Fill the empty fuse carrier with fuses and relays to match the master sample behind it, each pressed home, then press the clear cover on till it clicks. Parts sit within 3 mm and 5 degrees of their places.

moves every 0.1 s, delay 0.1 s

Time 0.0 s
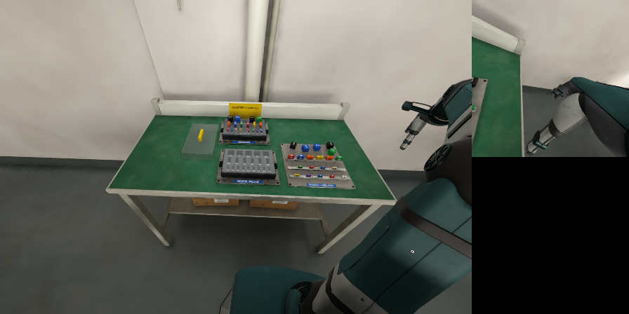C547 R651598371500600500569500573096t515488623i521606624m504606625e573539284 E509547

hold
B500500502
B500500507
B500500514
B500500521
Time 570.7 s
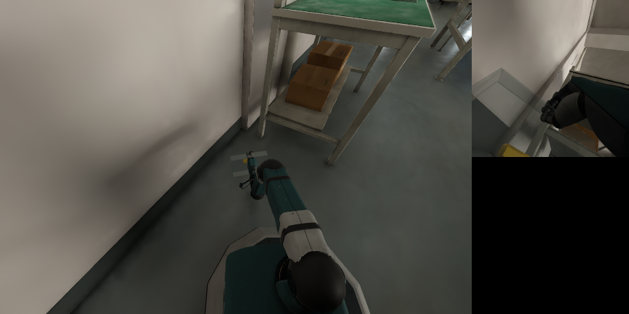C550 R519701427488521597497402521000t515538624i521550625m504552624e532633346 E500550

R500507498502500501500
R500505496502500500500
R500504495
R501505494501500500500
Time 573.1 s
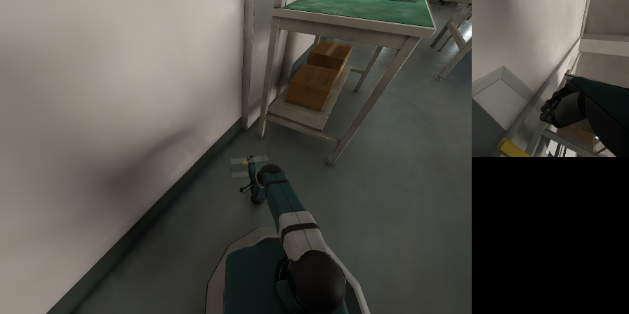C550 R520703421488515598499401515001t516538625i523553626m504554625e532637345 E500550

Rt499496499i500507500m500506500
R500500500t499486499i500518499m500515500
Rt500488500i499518497m500512501
Rt500492500i499511498
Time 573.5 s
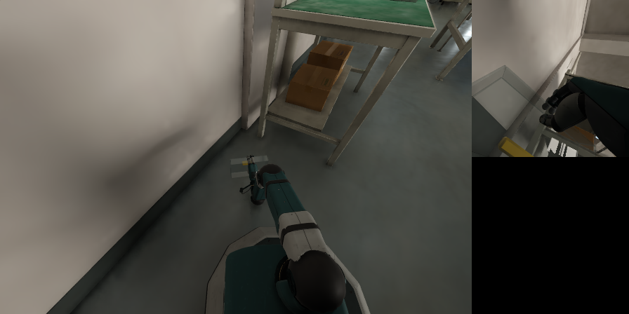C550 R520703421488515598498401515024t515528624i522567626m504566625e532637345 E500550

Ri499502499
Ri499498501
hold
hold
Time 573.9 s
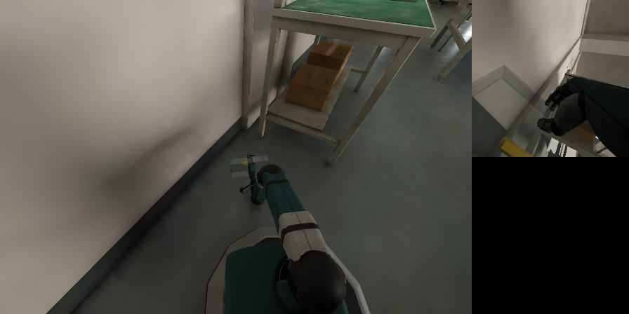C550 R520703421488516598498401515028t515525624i521569626m504568625e532637345 E500550

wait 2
R500500499
R501500497498500500500
R501499494497500499500
R501499492497500499500
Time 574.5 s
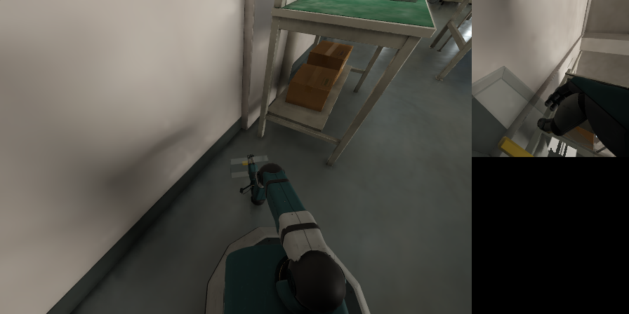C550 R520703419488518598498402518028t515525624i521569626m504568625e532635346 E500550

R501500490496500500500
R502499489495500500500
R502499489494500499500
R502498488493500499500
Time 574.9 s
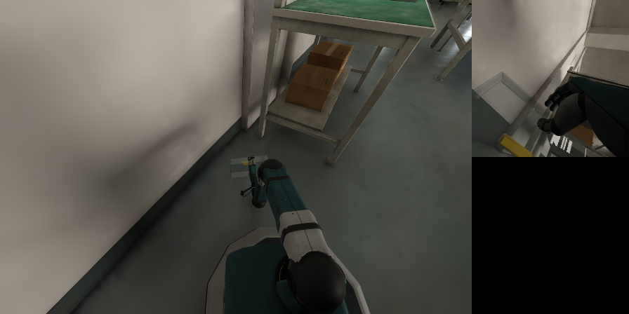C550 R521703415488525596497403525028t515525624i521569626m504568625e532629347 E500550

R502498486493500499500t500497501i500503500m500503500
R502497486492500499500
R501494487491500499500
R501485489489500499500t500499500
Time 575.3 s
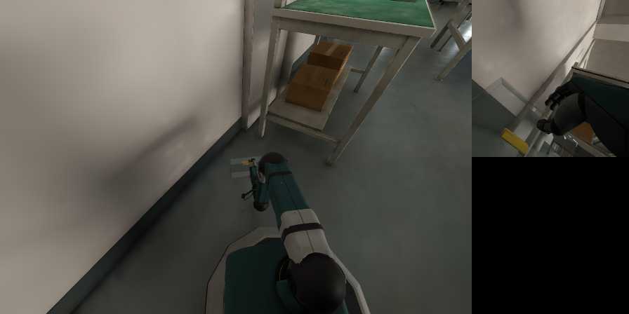C550 R521702408489537592496407537034t515523625i521571626m504571625e532620348 E500550

R501475491486500498500
R502468492484500498500
R501466492484500498500
R501467491483500498500
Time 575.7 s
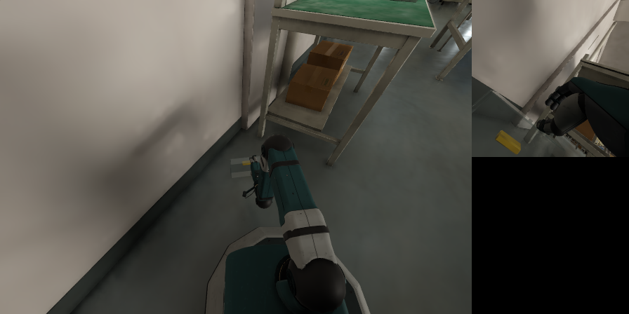C550 R522690404490558581493418557034t515522625i521572626m504571625e533594346 E500550

R501469491483500498500
R502473490483500498500
R502478489483500498500
R502481488482500498500
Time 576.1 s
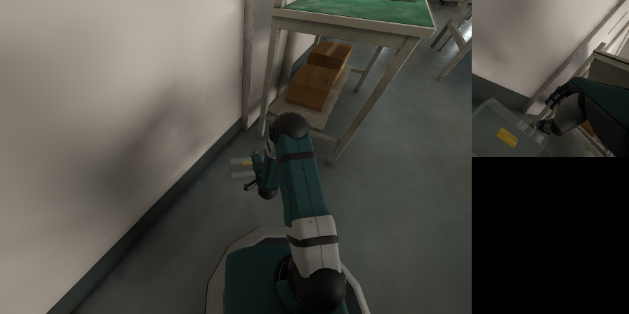C550 R523679399492577564491436576034t515522625i521572626m504571625e534569336 E500550

R502484488482500498500
R502485487483500498500
R502486487483500498500
R502486488483500498500
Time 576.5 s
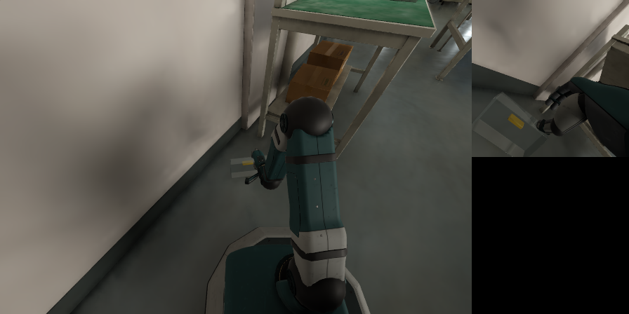C550 R524673392495591542490458590034t515522625i521572626m504571625e536552322 E500550

R502486488482500498500
R502486488482500498500
R502486488482500498500
R502486488482500498500
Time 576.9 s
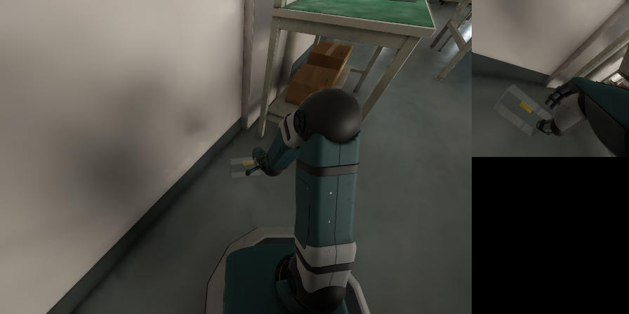C550 R525667386498599516489484598034t515522625i521572626m504571625e537542309 E500550

R502486488483500498500
R502487487483500498500
R502487488483500498500
R502488489484500498500
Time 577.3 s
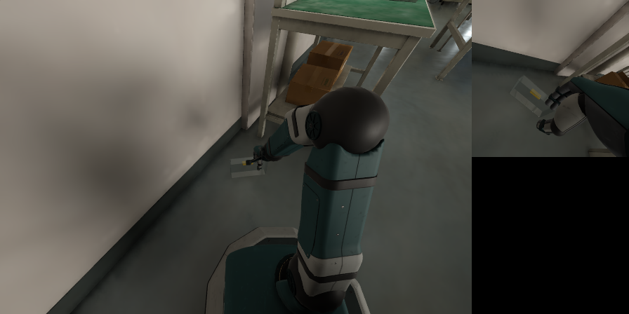C550 R526661379501600491489509599034t515522625i521572626m504571625e538537301 E500550

R502491491487500498500
R501493494490500499500
R501496496493500499500
R501498497
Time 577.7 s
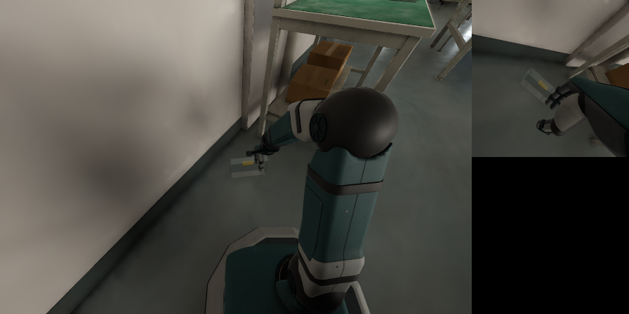C550 R526658376503597475489525596034t515522625i521572626m504571625e538537300 E500550

R500499499499500500500
hold
hold
hold
B503500501
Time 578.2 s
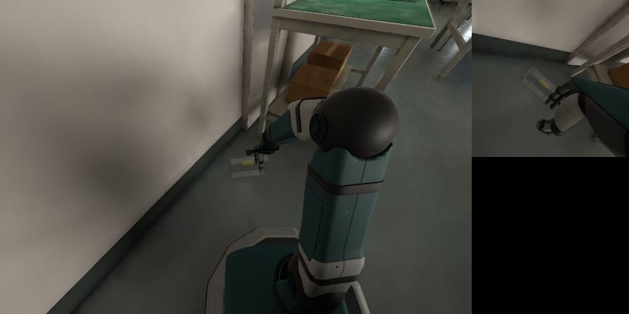C550 R526658375503597474489526596034t515522625i521572626m504571625e538537300 E500550

B511500504
B523500507
B535500511
B544501514
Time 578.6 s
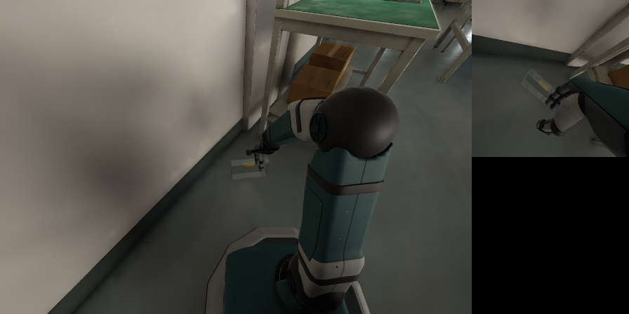C550 R526658375503597474489526596034t515522625i521572626m504571625e538537302 E500550

B552501517
B559501517
B563501519
B563501520
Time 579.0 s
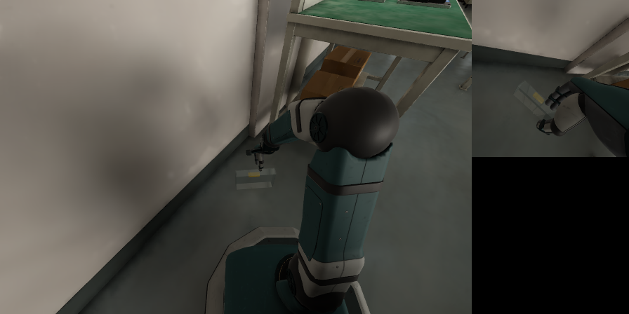C550 R526658375503597474489526596034t515522625i521572626m504571625e538537303 E500550

B562501519
B558501518
B552501517
B544501514
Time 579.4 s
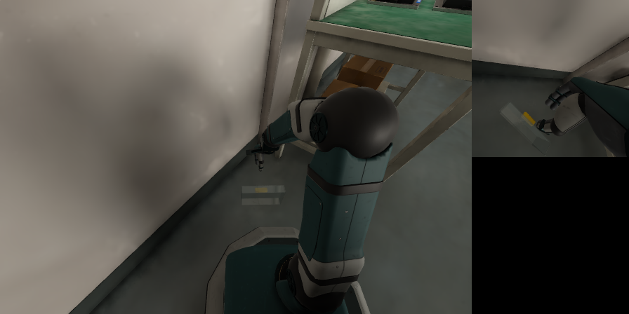C550 R526658375503597474489526596034t515522625i521572626m504571625e538537302 E500550

B535501510
B524500506
B511500502
hold
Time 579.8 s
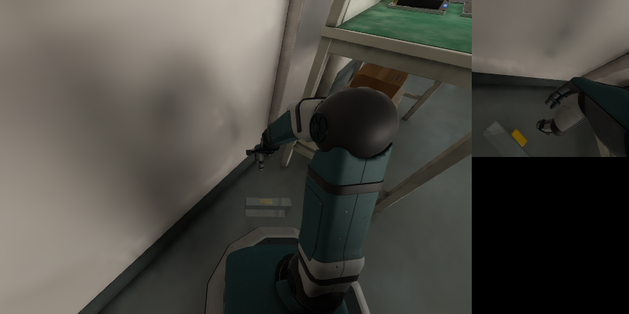C550 R526658375503597474489526596034t515522625i521572626m504571625e538537300 E500550

hold
hold
R504504501495501500500
R509509502490502499500
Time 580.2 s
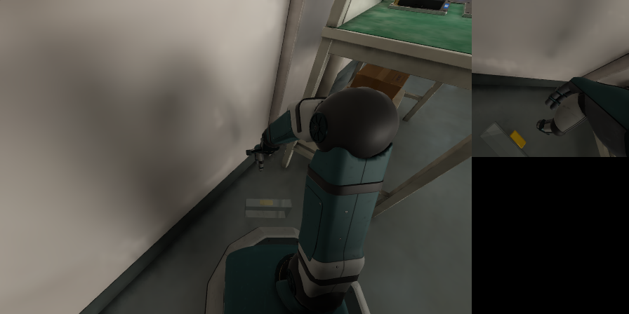C550 R526658375503596473490527596034t515522625i521572626m504571625e538537301 E500550

R514515503484503499500
R518519504480504498500
R520523504477505499500
R521524504475506499500
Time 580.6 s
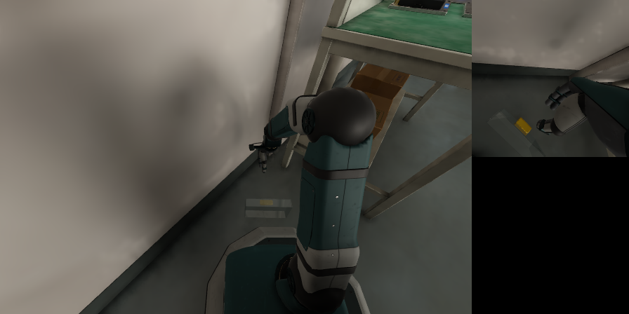C550 R533665376503586449495551586034t515522625i521572626m504571625e540546316 E500550

R520527503475505499500
R516530501475504500500
R510534499476502500500
R503537498477501500500
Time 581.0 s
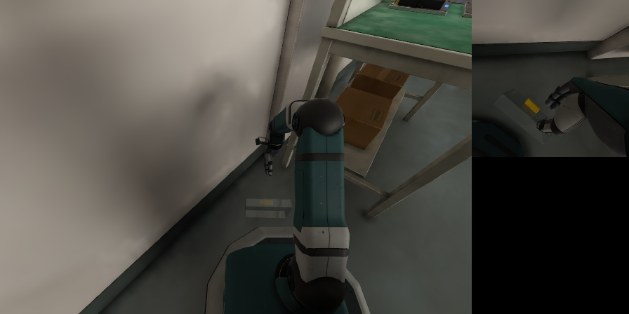C550 R541676375498560420501580560034t515522625i521572626m504571625e544567335 E500550

R500538497478500500500
R500536497479500500500
R500531497482500500500
R500525497486500500500
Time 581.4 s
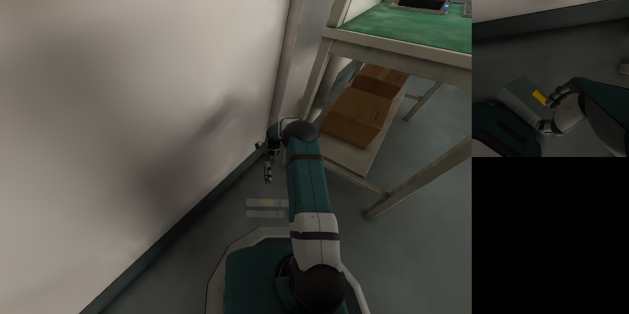C550 R541691373498531405501595531034t515522625i521572626m504571625e544594346 E500550

R499518497491500500500
R500512498494500500500
R500505499
R500501500499500500500
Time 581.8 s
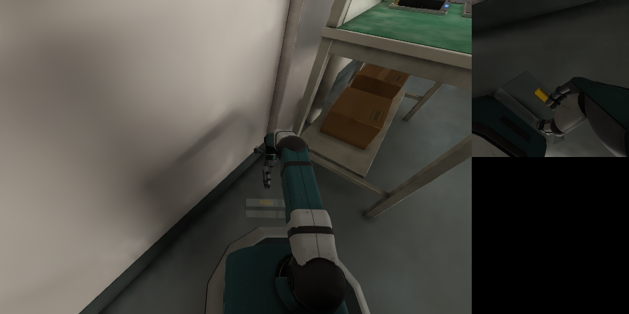C550 R541698372497518402501598518034t515522625i521572626m504571625e544605348 E500550

hold
hold
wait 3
R501501500
hold
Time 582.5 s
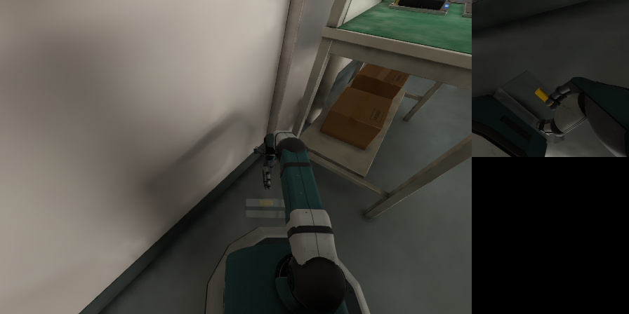C550 R541698372497517402501598517034t515522625i521572626m504571625e544606348 E500550

hold
hold
R500508499499500500500
R499518498498500500500
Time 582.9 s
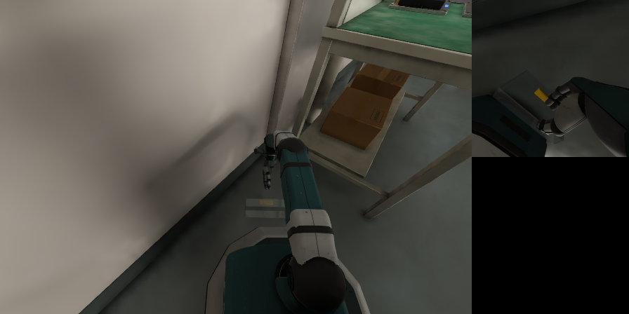C550 R541699372497517401501599517034t515522625i521572626m504571625e545607349 E500550

R499524497498499500500
R499526496498499500500
R500526496498500500500
R500525496498500500500
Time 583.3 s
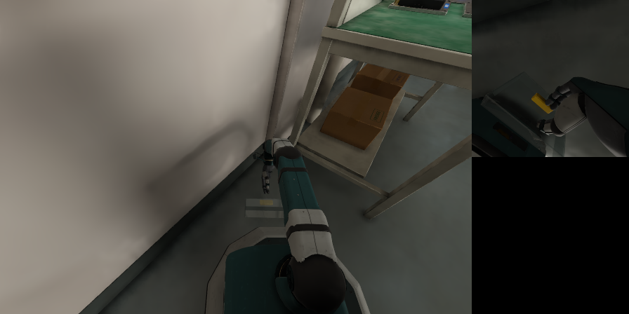C550 R541710371498513401500599513034t515522625i521572626m504571625e544619349 E500550

R500520497
R500515498499500500500
R500513498499500500500
R500513498499500500500
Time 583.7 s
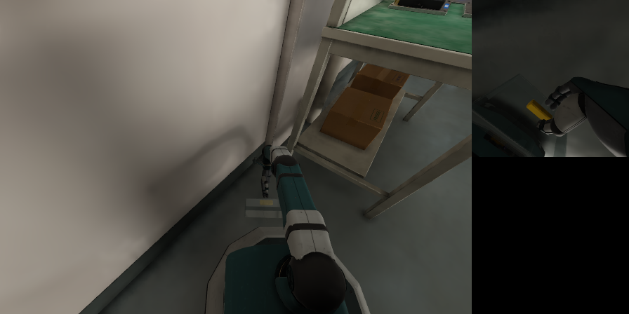C550 R541718370498511401500599511034t515522625i521572626m504571625e544629348 E500550

R500511498
R500509498
R500505499
R500502500
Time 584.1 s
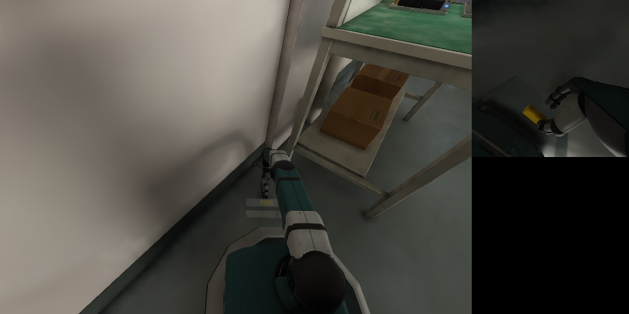C550 R541722369498511401500599511034t515522625i521572626m504571625e544633347 E500550

hold
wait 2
R500500497499500500500
R499500493498500500500
R499500492498500500500
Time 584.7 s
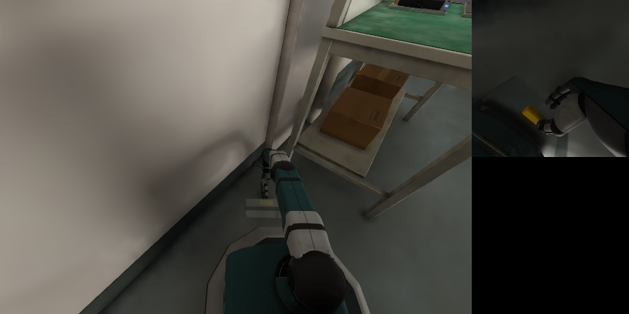C550 R541722368498510401500600510034t515522625i521572626m504571625e544633347 E500550

R499501491498500500500
R499501491498500500500
R500500492498500500500
R500500494
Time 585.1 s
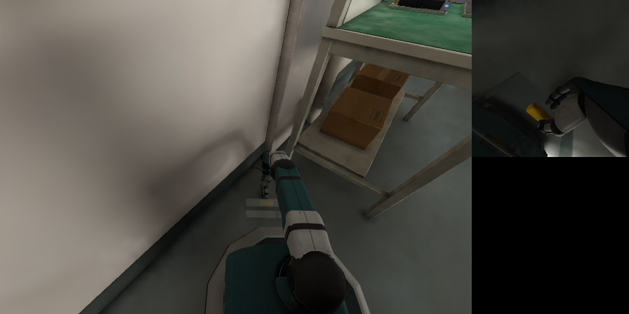C550 R541722364498507400500600507034t515522625i521572626m504571625e544631347 E500550

R500500494499500500500
R500501494
R500501496499500500500
R500500498
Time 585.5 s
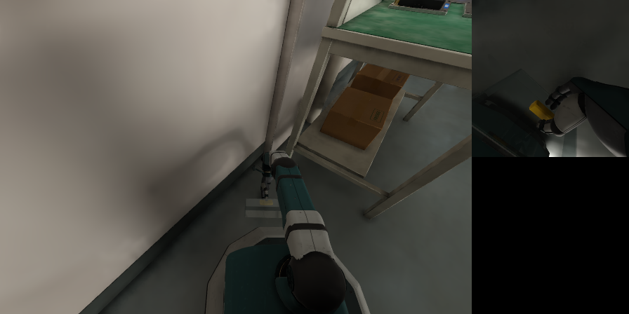C550 R541722362498505400500600505034t515522625i521572626m504571625e544629347 E500550

hold
hold
Rt500506500i500494500m500495500
hold
Ri500494500m500495500
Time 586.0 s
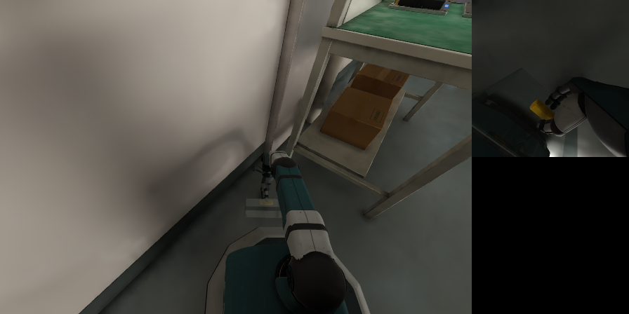C550 R541722361498505400500600505030t515525625i521569626m504569625e544629347 E500550

Rt500505500i500493500m500495500
Rt500505500i500494500m500495500
Ri500493500m500495500
Rt500505500i500493500m500494500
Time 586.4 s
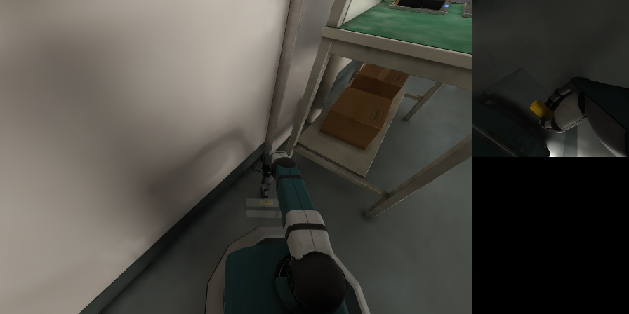C550 R541722361498505400500600505016t515531625i521561626m504563626e544629347 E500550

Rt500500499i500493500m500495500
Ri500499499m500494500
Rt500507498i500493498m500498499
Rt501519495i499489496m500497498
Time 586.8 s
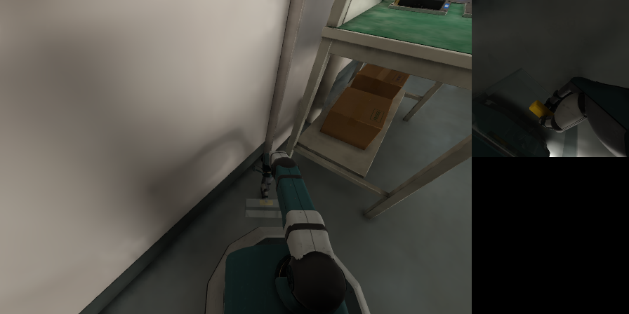C550 R541722361498505400500600505013t515529624i521558626m504558626e544629347 E500550

Rt503528490i499483493m500494496
Rt503528489i499481492m500492496
Ri499480491
hold
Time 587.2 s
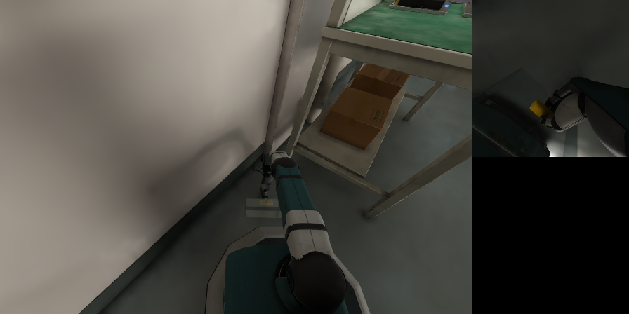C550 R541722361498505400500600505010t516533624i523558626m504559625e544629347 E500550

hold
R501497500501500500500
R501493501503500501500
R501490502504500501500
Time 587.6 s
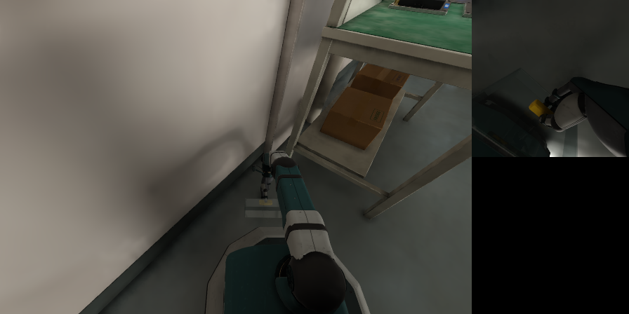C550 R540721361498506400500600506010t517533624i525557626m504559625e544626348 E500550

R501489503504500500500
R501488503505500500500
R501487503507500500500
R500486505510500500500
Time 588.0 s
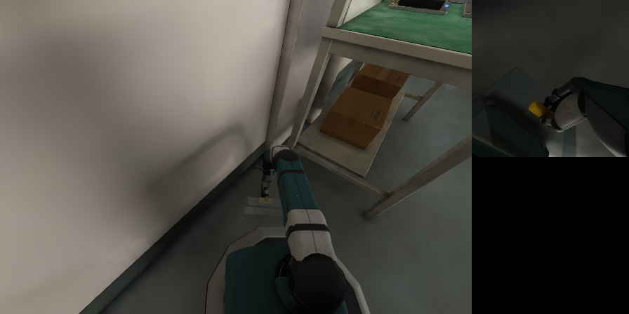C550 R541717362498513401500599513010t515533624i525556626m504559625e544615349 E500550

R500485506512500500500
R500485506514500500500
R500485506515500500500
R500485506515500500500t504527489i495481491m501490495
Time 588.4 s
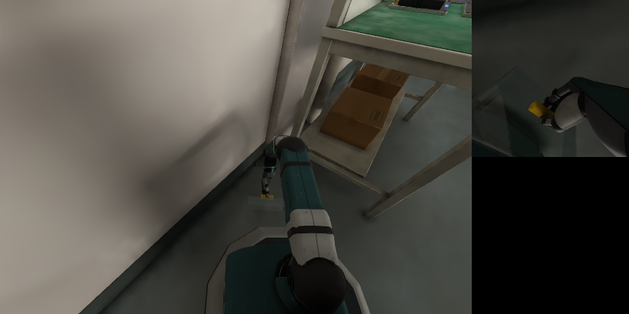C550 R541712365498533405500595533010t515532624i525556626m504559625e544597347 E500550

R500485506514500500500
R500485506514500500500
R500485506515500500500
R499485505515500500500t506529489i491484492m500491496
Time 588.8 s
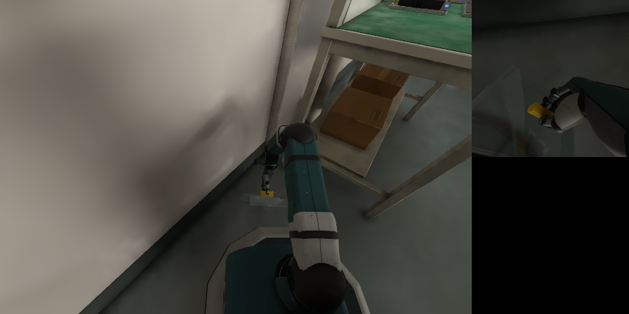C550 R541706368499553415501585553010t514531625i528553624m505559625e544581342 E500550

R499484505514500500500
R500483505514500500500
R500482504514500500500t507530488i491483491m499491496
R500482503514500500500
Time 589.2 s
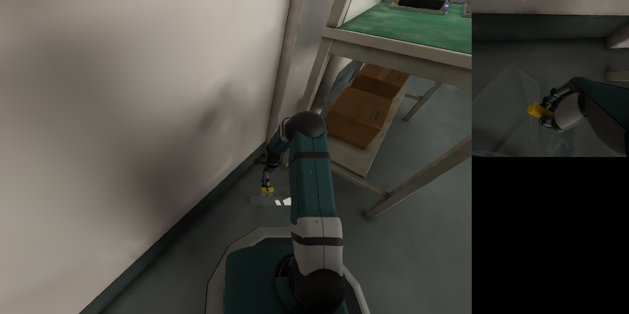C550 R540700371499571429501571571010t515530625i528552624m506559625e544568336 E500550

R500482504514500500500
R500482504514500500500t508530488i498484493
R500482503514500500500
R500482503515500500500m500495498
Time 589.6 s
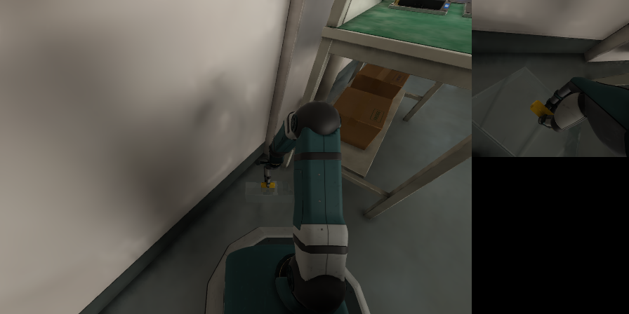C550 R540692373499585447501553584010t517531625i522556626m504556624e543557327 E500550

R500482503515500500500i497480491
R500480503514500500500
R500477503514500500500
R499469502513500500500t504529488i499481492
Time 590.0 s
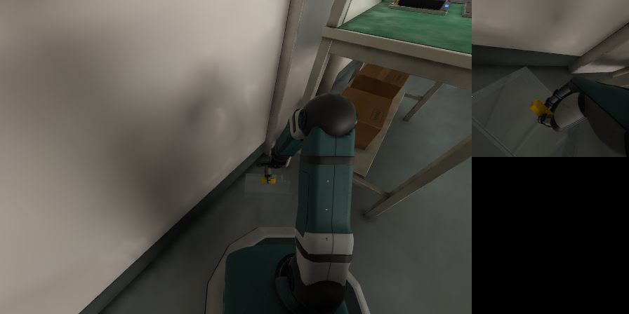C550 R541684375500594467501533594010t518532625i520557626m504556624e543548318 E500550

R499461500511500500500
R500456499510500500500
R500455499509500500500t502528489i496479491m501494497
R500455499508500500500
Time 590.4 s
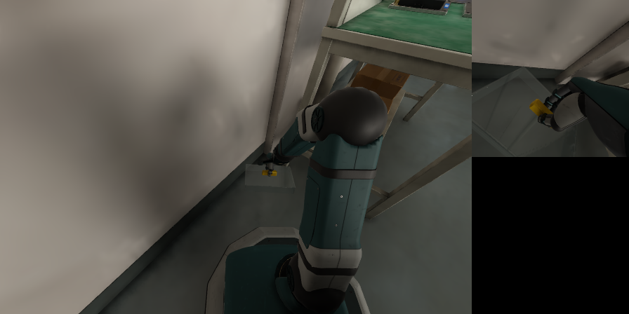C550 R540667376500599484502516599010t518532625i524557626m504557625e543538302 E500550

R500456499507500500500i494478490
R500458499507500500500
R500463499506500500500
R500473499504500500500t506529488i495481491m500491496
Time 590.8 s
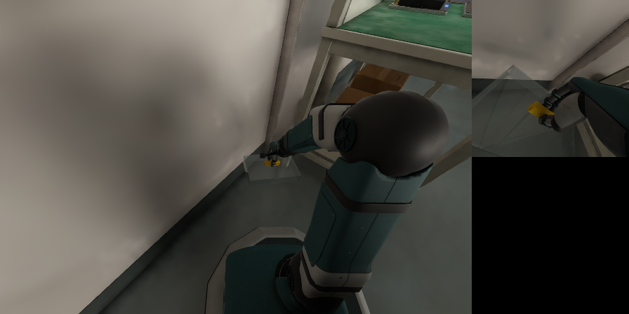C550 R540648376500600496502504600010t515531625i524555626m505559625e543531286 E500550

R500482500503500500500
R500491500
Rt507529488i499482492
hold
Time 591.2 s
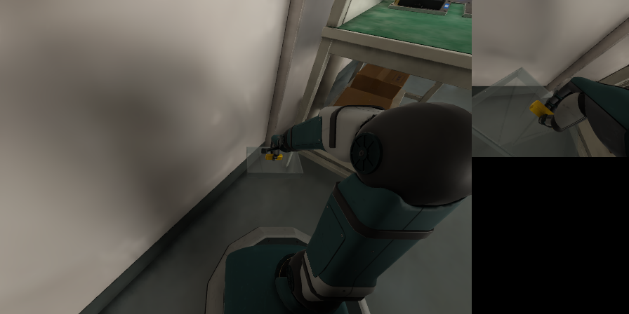C550 R540642376500600500502500600010t516532625i520557626m505557625e543530281 E500550

Rt504529488m500494497
Ri495479490
hold
hold
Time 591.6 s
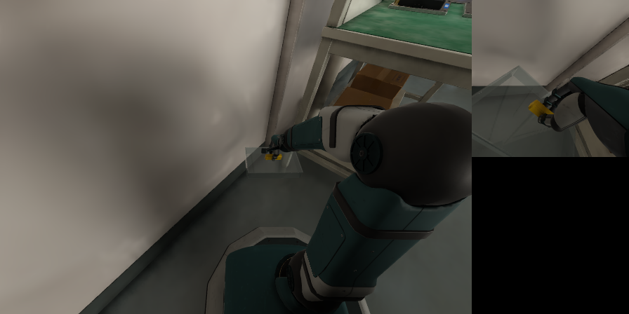C550 R540642376500600500502500600010t516532625i522557626m504558625e543530281 E500550

R500498500i499481492
R500496500e500496499
R500492500e500492500
R500489500e500488500
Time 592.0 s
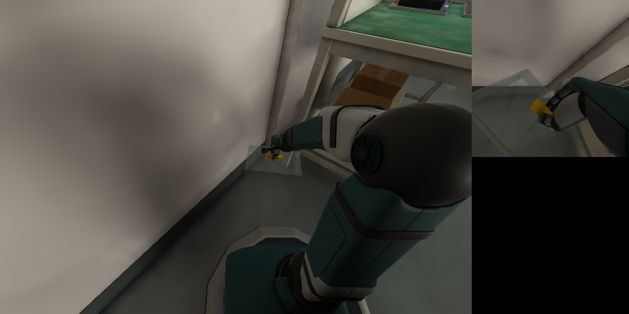C550 R540641376500600500502500600010t517532624i519558626m504556624e543530281 E500550

R500485500e500485500
R500481500e500482500
R500478500e500480499
R500476500t502528489m501495498e500479497
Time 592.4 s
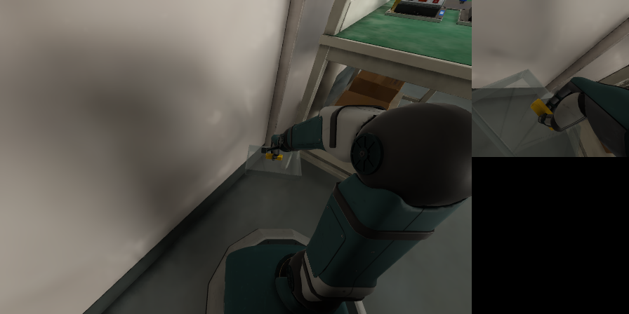C550 R540641376500600500502500600010t517532624i519558626m504556624e543529281 E500550

R500475500e500479497
R500477500e500479498
R500479500e500480500
R500480500e500480500
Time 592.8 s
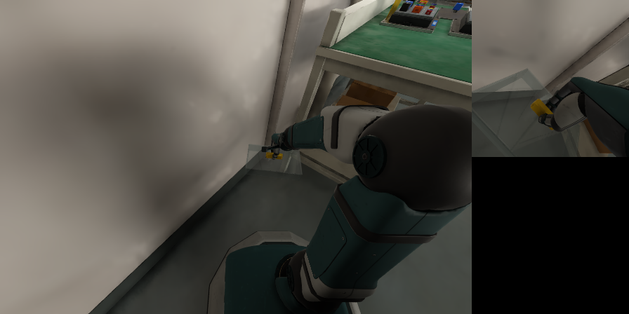C550 R540640376500600500502500600010t517533624i519558626m505557625e543529280 E500550

R500480500e500480500
R500479500e500480499
R500480500e500480500
R500479500t501528489m500495498e500480499
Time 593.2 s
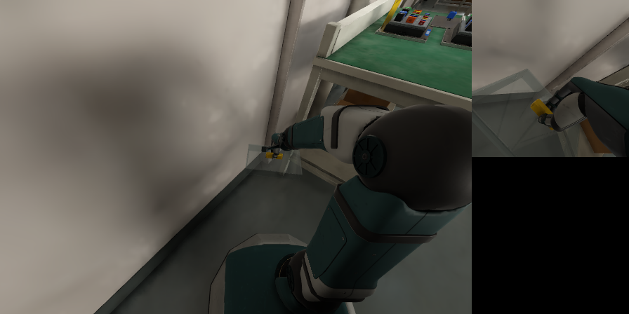C550 R540640376500600500502500600010t517533624i519558626m505557625e543529280 E500550

R500480500e500480499
R500480500e500480500
R500481500e500480501
R500479500e500480499
